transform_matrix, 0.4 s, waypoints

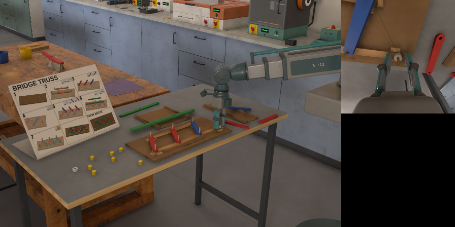R 444 391 36, 0 0 -100, 18 -98 0, 34. Base. Camera -704 1674 790, 70 -61 -38, -65 -76 1
matrix: 0.985 0.175 0.001 0.444 0.175 -0.985 0.000 0.391 0.001 0.000 -1.000 0.036; gripper: 0.034
base: 0.000 0.000 0.000

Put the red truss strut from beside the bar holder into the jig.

matrix: 0.985 0.175 0.001 0.444 0.175 -0.985 0.000 0.391 0.001 0.000 -1.000 0.050; gripper: 0.033
